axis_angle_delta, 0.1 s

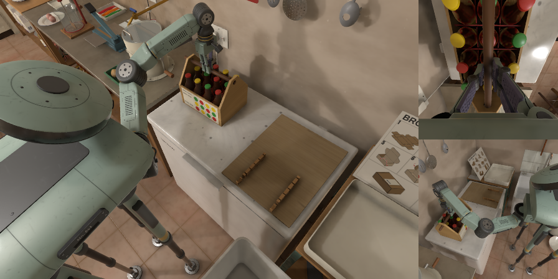R 768 78 223, 0 1 -100, -99 11 0, 16. Base. Camera 42 -525 945, 44 40 -81, 58 -81 -8

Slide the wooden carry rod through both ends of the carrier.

position: -0.1 -1.4 -0.1; rotation: 0.88 0.00 -0.47 0.3; gripper: 0.0
base: 0.0 0.0 0.0
